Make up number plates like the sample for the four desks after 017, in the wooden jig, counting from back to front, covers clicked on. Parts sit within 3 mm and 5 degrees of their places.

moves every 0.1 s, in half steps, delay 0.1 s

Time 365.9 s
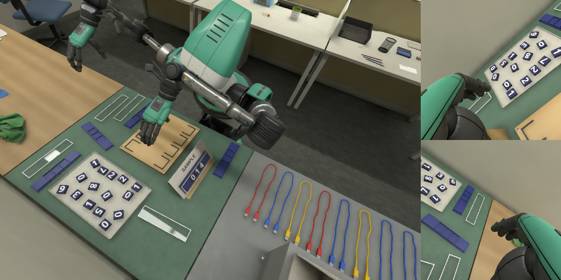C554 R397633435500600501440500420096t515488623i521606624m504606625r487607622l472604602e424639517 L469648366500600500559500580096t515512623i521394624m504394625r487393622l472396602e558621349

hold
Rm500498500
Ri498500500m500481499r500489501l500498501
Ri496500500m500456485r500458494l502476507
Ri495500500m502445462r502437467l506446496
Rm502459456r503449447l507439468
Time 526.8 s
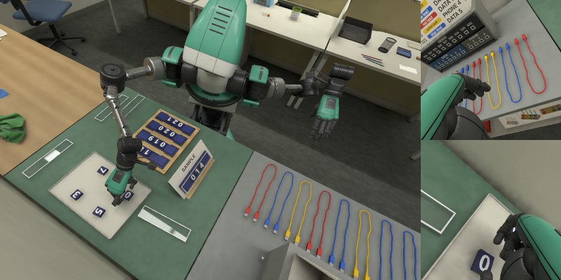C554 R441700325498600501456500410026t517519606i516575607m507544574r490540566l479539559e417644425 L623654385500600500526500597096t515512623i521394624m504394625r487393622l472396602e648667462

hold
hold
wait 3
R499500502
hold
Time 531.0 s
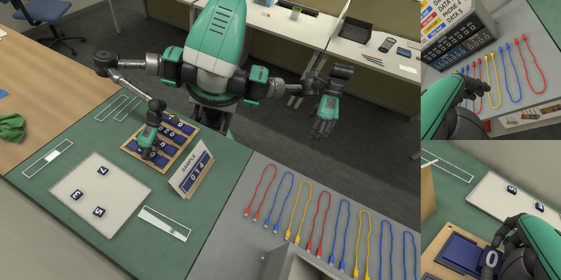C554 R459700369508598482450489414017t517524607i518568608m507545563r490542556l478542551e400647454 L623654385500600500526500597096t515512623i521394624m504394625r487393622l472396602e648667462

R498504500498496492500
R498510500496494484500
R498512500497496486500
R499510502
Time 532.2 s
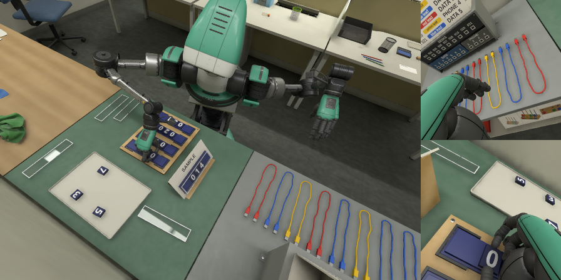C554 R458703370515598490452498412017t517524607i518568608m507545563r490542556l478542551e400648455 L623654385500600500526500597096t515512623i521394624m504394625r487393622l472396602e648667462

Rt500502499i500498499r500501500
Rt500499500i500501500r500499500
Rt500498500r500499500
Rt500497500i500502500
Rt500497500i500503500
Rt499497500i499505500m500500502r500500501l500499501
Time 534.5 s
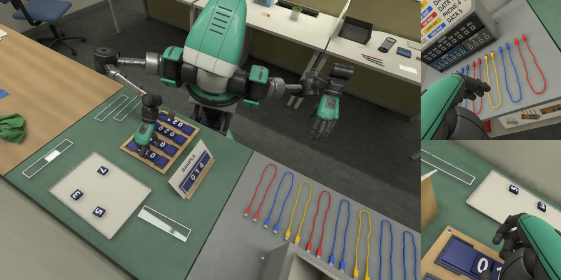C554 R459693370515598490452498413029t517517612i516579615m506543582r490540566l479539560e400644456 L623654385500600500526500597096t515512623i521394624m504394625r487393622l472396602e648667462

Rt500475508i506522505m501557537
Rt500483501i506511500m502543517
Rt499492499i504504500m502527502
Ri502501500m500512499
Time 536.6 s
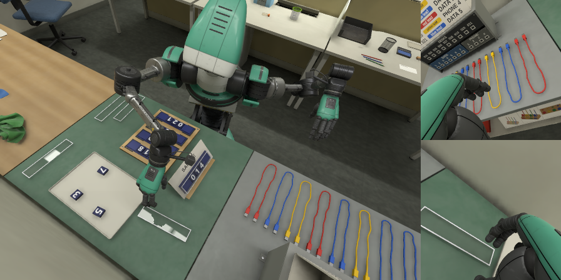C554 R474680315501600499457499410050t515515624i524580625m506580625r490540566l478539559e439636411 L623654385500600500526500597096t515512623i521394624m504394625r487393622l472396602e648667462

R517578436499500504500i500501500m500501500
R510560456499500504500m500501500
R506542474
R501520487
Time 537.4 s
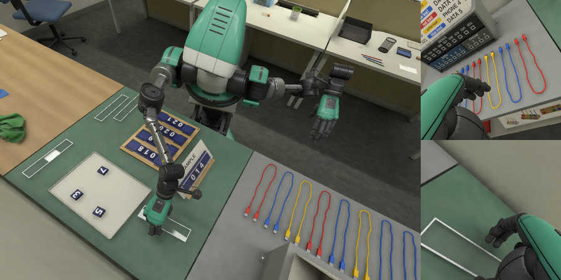C554 R478698300498600500458499409051t515514624i524580625m506580625r490540566l479539559e458649402 L623653385500600500526500597096t515512623i521394624m504394625r487393622l472396602e648667462

R500528502
R500530502
R498520500
hold
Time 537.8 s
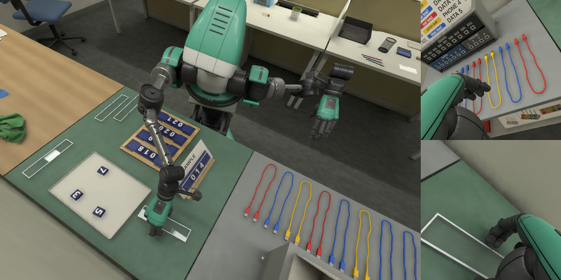C554 R479702300498600500458499409051t515514624i524580625m506580625r490540566l479539559e458650402 L623654385500600500526500597096t515512623i521394624m504394625r487393622l472396602e648667462

R498502500
hold
hold
Rt500505500i500495500m500495500
hold
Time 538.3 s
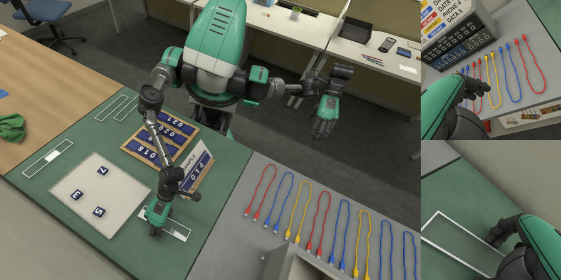C554 R478703300498600500458499409051t515514624i524580625m506580625r490540566l479539559e458651402 L623654385500600500526500597096t515512623i521394624m504394625r487393622l472396602e648667462

Rt500505500i500495500m500495500
Rt499500500i500499500m500499500
Rt500505499i500498499m500498499r500500499
Rt500510498i500495499m500496498r500500497l500500498
Rt501514498i499494499m500494498
Rr500500497l501500497
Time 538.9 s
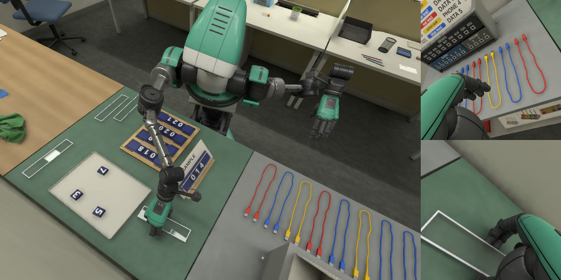C554 R478703300498600500458499409043t515518624i524576625m506576625r490540565l479539558e458651402 L623654385500600500526500597096t515512623i521394624m504394625r487393622l472396602e648667462

R500488500i499493499m500493499r500500497
R500470500r500500497l501501497
R500444506r500500497
R496424517
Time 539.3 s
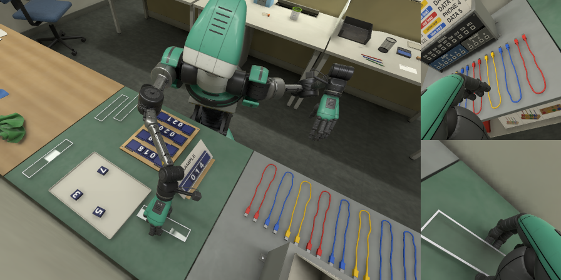C554 R478700300497600500458499409043t515518624i523575625m506575625r490540561l479540555e458650402 L623654385500600500526500597096t515512623i521394624m504394625r487393622l472396602e648667462

R486408536t501513498r500501497l500500498e454442522
R478400559500502500500e431432536
R469404582e412428551
R463422600500502500500r500501498l500501499
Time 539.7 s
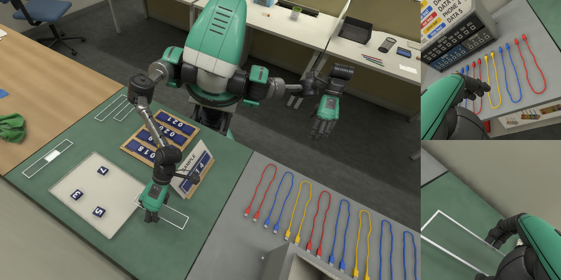C554 R475682308497600499457498410042t515518624i524575625m506575625r490541558l479540553e449640406 L623654385500600500526500597096t515512623i521394624m504394625r487393622l472396602e648667462

R458450613502504500500
R454476623502504500500
R451492628502504500500r499501499l500501499
R452498629504504499500e411494588
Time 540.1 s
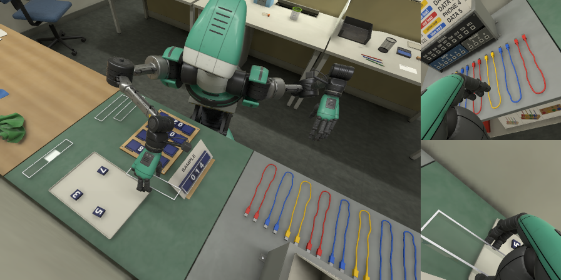C554 R467674331497600498455497411042t515518624i524575625m506575625r490541557l479541552e429631420 L623654385500600500526500597096t515512623i521394624m504394625r487393622l472396602e648667461

R451500628504504499500e418498594
R451504628504504499500e427506596
R454524621e434522593
R457554610504504499500e441538587
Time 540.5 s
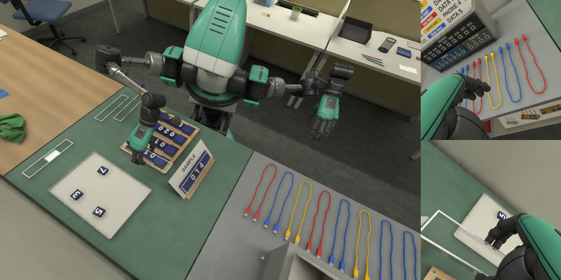C554 R457674356498600498452498412042t515518624i524575625m506575625r490542556l478542551e412631438 L623654385500600500526500597096t515512623i521394624m504394625r487393622l472396602e648667462

R463576592e454544573
R473584573
R483576548502502501500
R491560523
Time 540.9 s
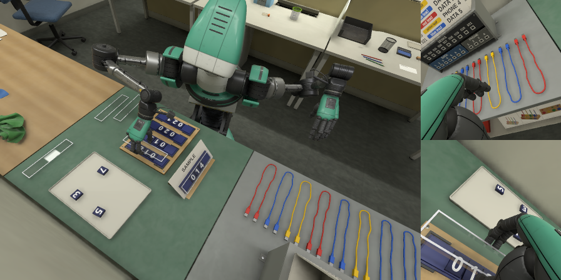C554 R451688373499600499451499413042t515518624i524575625m506575625r490542556l478542551e402639454 L623653385500600500526500597096t515512623i521394624m504394625r487393622l472396602e648667462

R498538507
hold
R500504500
hold
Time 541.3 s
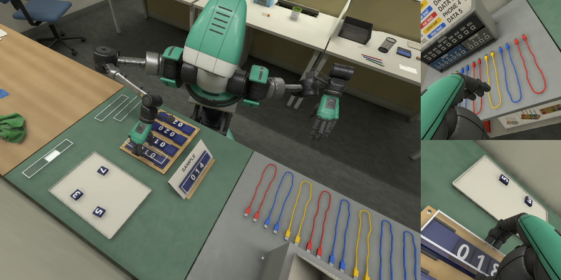C554 R450695374498600500450499413042t515518624i524575625m506575625r490542556l478542551e401643455 L623653385500600500526500597096t515512623i521394624m504394625r487393622l472396602e648667462

hold
R503510505491500506500
R504518509483500513500
R504520509484500510500
R501514504
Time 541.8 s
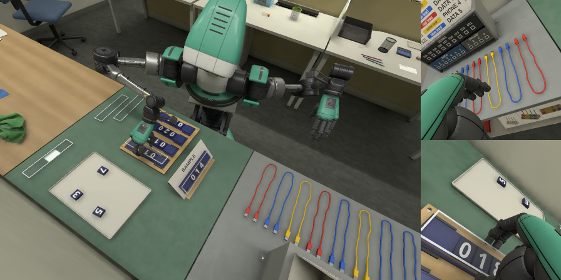C554 R451697375493599493451490413042t515518624i524575625m506575625r490542556l478542551e400644456 L623654385500600500526500597096t515512623i521394624m504394625r487393622l472396602e648667462

R500510498
R497504495502500500500
R496504493511500493500
R497504495518500489500
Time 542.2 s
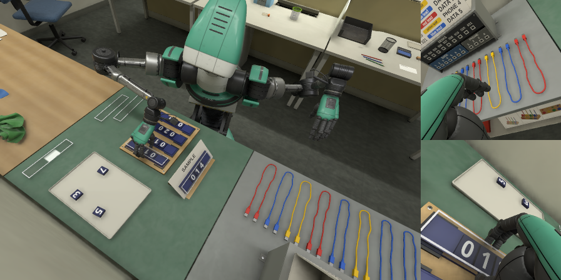C554 R450699375493599492451490414042t515518624i524575625m506575625r490542556l478542551e400645456 L623654385500600500526500597096t515512623i521394624m504394625r487393622l472396602e648667462

R499502496516500490500e505490497
R500500498
hold
hold
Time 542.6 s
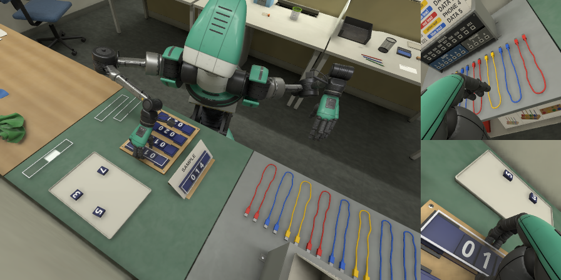C554 R450700374498600501450500413042t515518624i524575625m506575625r490542556l478542551e401643455 L623654385500600500526500597096t515512623i521394624m504394625r487393622l472396602e648667462

R500504500t503523495i499489498m499489497r500501501l500500501
R500508500t504537488i498482496m499482494
R500514502t505541485i498479495m499480493r500501500
R500520502t505542485i498479495m500479493l500500499
R500526500
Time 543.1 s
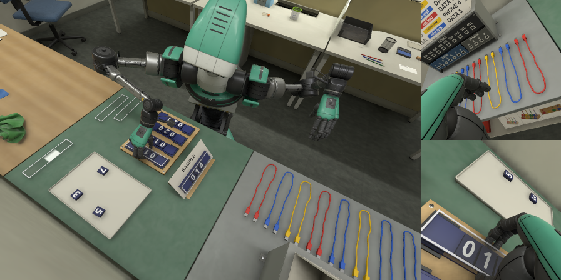C554 R450700374498600500451499413041t515519624i523574625m506575625r490543557l478542552e401644455 L623653386500600500526500597096t515512623i521394624m504394625r487393622l472396602e648667462

R498530500i498478495r500500499
R498530500t504541485
R500526500
R500512500
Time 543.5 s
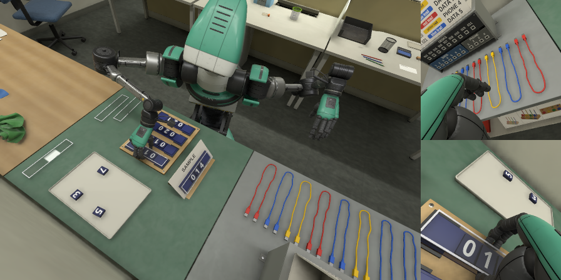C554 R450701374498600499450498413040t515519624i523574625m507574625r490543556l478542551e401644455 L623653386500600500526500597096t515512623i521394624m504394625r487393622l472396602e648667462

R500500502
R500498500
hold
R500500502
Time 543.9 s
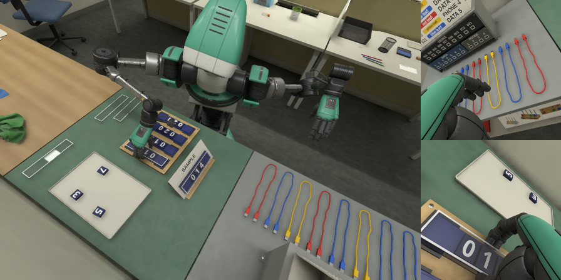C554 R450700374498600501450500413041t515519624i523574625m507574625r490543556l478542551e401644454 L623654385500600500526500597096t515512623i521394624m504394625r487393622l472396602e648667462

hold
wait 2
Rt502523495i499489498m499489497
Rt499500500i500499500m500499500
Rt500499500i500501500m500501500
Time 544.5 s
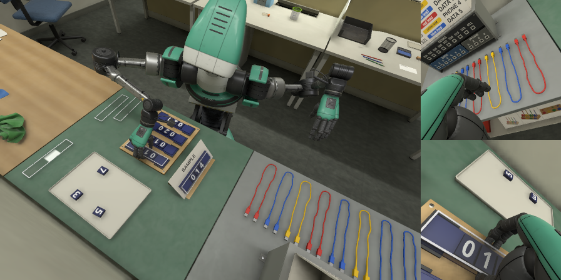C554 R450700374498600501450500413041t515518624i523574625m506575625r490543556l478542551e401644455 L623653385500600500526500597096t515512623i521394624m504394625r487393622l472396602e648667462

Rt500499500i500502500m500502500
Rt500499500i500502500m500502500
Rt500498500i500502500m500502500
Rt500494500i500506500m500506500r500498503l501499503
Rt500496500i500504500m500504500r500497504
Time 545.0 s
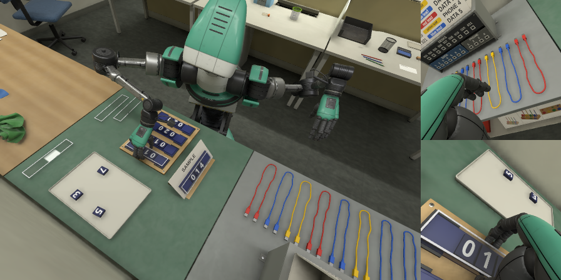C554 R450700375498600501450500413048t515515624i523578626m506578625r490543556l478542551e401644455 L623653385500600500526500597096t515512623i521394624m504394625r487393622l472396602e648667462

Rt500499500i500502500m500501500r500498506l501498506
Rm500499500l500499504
R500488500i500499500l500500503
R500470500r500500502l500500502
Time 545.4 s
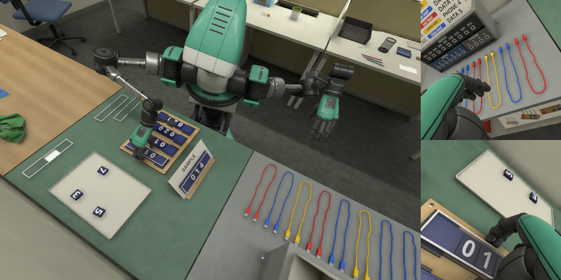C554 R450700375498600501450500413053t515512624i523581626m506580625r490540562l478540557e401644455 L623653385500600500526500597096t515512623i521394624m504394625r487393622l472396602e648667462

R483454498500508500500r500500502
R451452496500520502500r500500502
R416458492500536502500r500500502l501500501e496492524
R388468491500550500500r500500502e496496524
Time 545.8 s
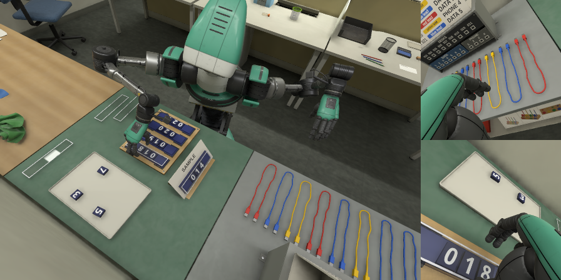C554 R444692374498600501443500418053t515513624i523580626m506580625r490540564l478540558e400643456 L623654385500600500526500597096t515512623i521394624m504394625r487393622l472396602e648667462

R373478488500558500500e496500517
R367484488500560502500e496504509
R365492488500560502500e498506500
R365496488500562502500e500502494
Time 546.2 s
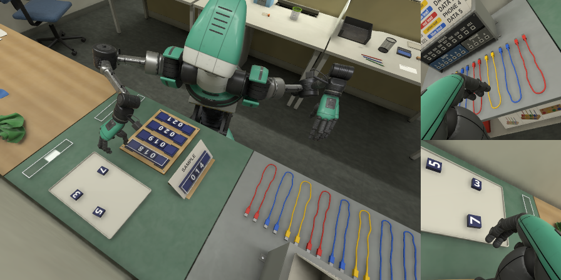C554 R419687372499600502416500446053t515513624i523580626m506580625r490540566l479540559e400643460 L623653385500600500526500597096t515512623i521394624m504394625r487393622l472396602e648667462

R365502488500562502500e502502485
R365504486499562502500e506498476
R365508486499560502500e508498467
R365512488499560502500e513496453
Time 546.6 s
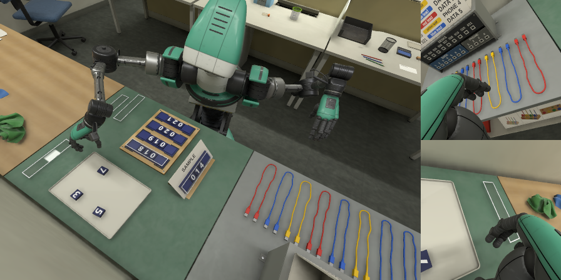C554 R392688369499600501401499485053t515513624i523580626m506580625r490540566l479540559e400643457 L623654385500600500526500597096t515512623i521394624m504394625r487393622l472396602e648667462

R367516488499560502500
R367522488499560502500
R375528488499556502500
R392534488500550502500
